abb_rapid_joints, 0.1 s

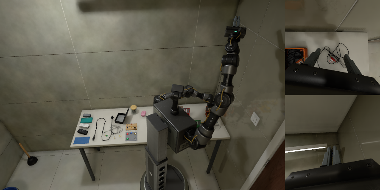R joints 157 7 -69 33 -29 0 -68, 425 -57 1988, 58 52 63, 67 -74 0, 5. L joints 84 10 -106 59 -49 5 -78, 690 58 865, 25 -32 -91, -65 -75 9, 76. Torso joints 753. Base. Camera -630 -816 2318, 35 71 -61, 88 -47 -4
T_ROB_R: MoveAbsJ [157.2,6.6,-69.2,32.7,-29.2,-0.2,-67.7], vmax, fine, tool0;
T_ROB_R: g_MoveTo 5.4;
T_ROB_L: MoveAbsJ [84.4,9.6,-105.8,58.5,-48.8,4.5,-77.7], vmax, fine, tool0;
T_ROB_L: g_MoveTo 75.6;
Set_torso [752.8];
Set_base [0.0,0.0,0.0];

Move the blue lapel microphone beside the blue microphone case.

T_ROB_R: g_MoveTo 0.0;
T_ROB_L: MoveAbsJ [84.5,5.8,-102.8,57.2,-57.0,-1.0,-61.7], vmax, fine, tool0;
T_ROB_L: g_MoveTo 108.4;
Set_base [0.2,0.0,0.0];
